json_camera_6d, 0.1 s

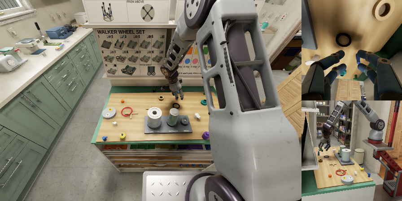R 192 -40 799, 35 56 75, -29 -69 66, 29, tips 19 -24 147, 18 21 146, -18 22 146, -18 -22 146. Base. Head 0 47. Camera 657, 0 -68 -73
{"arm": {"position": [0.192, -0.040, 0.799], "rotation": [-0.889, 0.449, 0.084, -0.288, -0.694, 0.660], "gripper": 0.029, "thumb": [0.019, -0.024, 0.147], "index": [0.018, 0.021, 0.146], "middle": [-0.018, 0.022, 0.146], "ring": [-0.018, -0.022, 0.146]}, "base": [0.000, 0.000, 0.000], "head": [0.002, 0.822]}

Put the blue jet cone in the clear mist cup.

{"arm": {"position": [0.208, -0.043, 0.834], "rotation": [-0.879, 0.457, 0.136, -0.265, -0.706, 0.657], "gripper": 0.026, "thumb": [0.019, -0.022, 0.147], "index": [0.018, 0.019, 0.146], "middle": [-0.018, 0.020, 0.146], "ring": [-0.018, -0.020, 0.146]}, "base": [0.000, 0.000, 0.000], "head": [0.001, 0.822]}
